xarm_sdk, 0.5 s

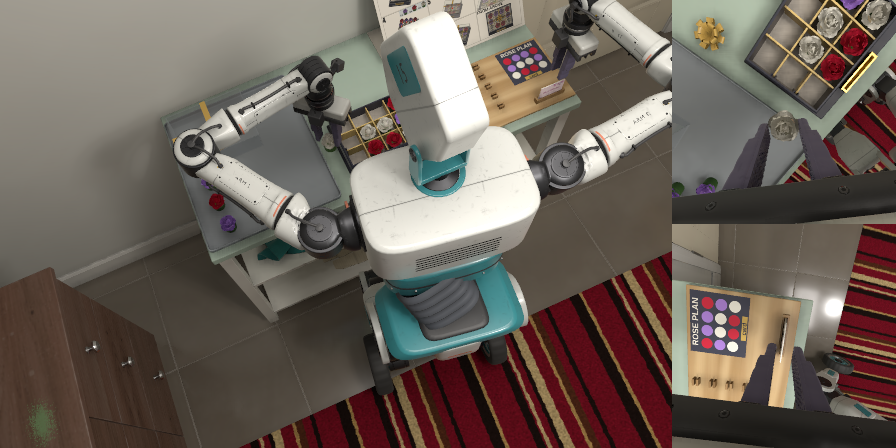R 413 -447 127, 0 0 -100, -99 -15 0, 22. L 389 170 144, 0 1 -100, -59 -81 -1, 40. Base. Camera -426 207 1461, 40 0 -92, -24 -96 -11
right.set_servo_cartesian([412.6, -447.2, 127.2, -179.9, 0.2, -81.3])
right.set_gripper_position(148)
left.set_servo_cartesian([388.6, 170.3, 143.8, -179.7, 0.5, -35.8])
left.set_gripper_position(263)
base.move(0.0, 0.0, 0.0)

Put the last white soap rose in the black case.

right.set_servo_cartesian([412.6, -447.3, 127.1, -179.9, 0.2, -81.3])
left.set_servo_cartesian([376.3, 104.3, 119.2, -180.0, 0.3, -35.9])
left.set_gripper_position(237)
